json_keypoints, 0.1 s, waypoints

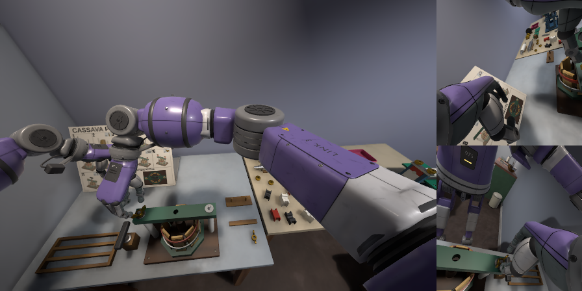R 386 133 232, 0 0 -100, -83 56 0, 15, tips 16 26 125, 15 67 126, 7 44 75, -10 40 66. L 550 200 203, 0 0 -100, -50 87 0, 21, tips 17 -22 106, 17 -72 108, 6 -44 74, -10 -40 66. Base. Camera 138 -25 606, 73 -22 -65, -29 -96 0
{"right": {"points": [385.8, 132.7, 352.4, 400.1, 123.1, 232.4, 371.3, 142.3, 232.5], "thumb": [16.2, 26.0, 124.8], "index": [15.2, 67.5, 125.7], "middle": [6.6, 43.8, 74.6], "ring": [-9.8, 40.1, 65.7]}, "left": {"points": [550.1, 200.0, 322.5, 539.9, 217.8, 202.5, 560.4, 182.1, 202.5], "thumb": [17.0, -21.8, 106.0], "index": [16.7, -72.1, 107.5], "middle": [6.2, -43.9, 73.9], "ring": [-9.9, -40.2, 66.0]}, "base": [0.0, 0.0, 0.000]}

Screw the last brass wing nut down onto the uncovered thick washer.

{"right": {"points": [385.7, 132.8, 352.2, 400.1, 123.1, 232.2, 371.2, 142.4, 232.3], "thumb": [14.8, 26.4, 124.8], "index": [15.0, 67.0, 126.0], "middle": [6.5, 43.8, 74.7], "ring": [-9.8, 40.1, 65.8]}, "left": {"points": [549.4, 200.2, 322.6, 540.0, 217.5, 202.5, 560.3, 181.6, 202.8], "index": [16.6, -72.2, 107.5], "middle": [6.2, -43.6, 73.0], "ring": [-9.9, -40.1, 65.5]}, "base": [0.0, -0.3, 0.000]}
